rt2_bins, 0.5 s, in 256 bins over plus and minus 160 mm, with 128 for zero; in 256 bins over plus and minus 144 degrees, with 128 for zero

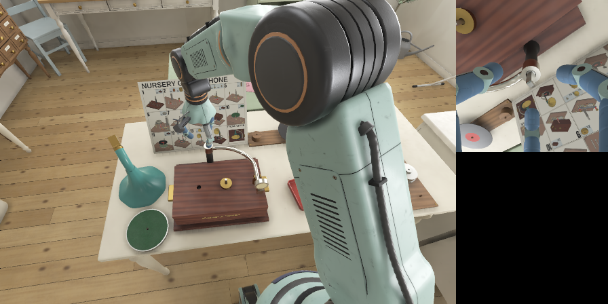R 498 218 234, -1 0 -100, 93 37 -1, 61, tips 0 -42 147, 32 18 147, -32 19 147. Base. Head -8 54. Camera 43 199 759, 58 -8 -81, -14 -99 0

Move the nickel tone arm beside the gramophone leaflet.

0 136 119 112 128 128 132 169 128 130 128 128 129 128 128 128 128 128 128 128 128 128
